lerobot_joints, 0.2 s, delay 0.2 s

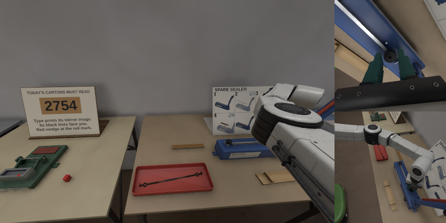R joints 12 85 89 47 -86 -88 69, 830 -411 105, 0 0 -100, 79 -62 0, 33. Torso joints 353. Base. Camera 530 180 514, 83 -14 -54, -17 -99 0
{"j1.pos": 12.3, "j2.pos": 85.4, "j3.pos": 88.6, "j4.pos": 46.6, "j5.pos": -85.7, "j6.pos": -87.8, "j7.pos": 69.3, "grip.pos": 35, "t1.pos": 352.6, "forward.pos": 0.0, "left.pos": 0.0, "turn_left.pos": 0.0}

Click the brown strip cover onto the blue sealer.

{"j1.pos": 12.3, "j2.pos": 85.7, "j3.pos": 88.6, "j4.pos": 46.6, "j5.pos": -85.8, "j6.pos": -88.2, "j7.pos": 68.8, "grip.pos": 44, "t1.pos": 352.7, "forward.pos": 0.0, "left.pos": 0.0, "turn_left.pos": 0.0}
